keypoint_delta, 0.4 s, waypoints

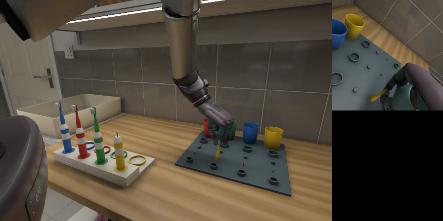R 161 275 541, 0 100 0, 86 0 -52, 0, tips 15 37 124, 16 56 125, 6 44 66, -10 40 59, -21 40 53. Base. Camera 351, -1 29 96, 100 3 0

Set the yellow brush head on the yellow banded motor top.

R500481500t501508498i501493498m500501497r499500498l500501499 B500501500
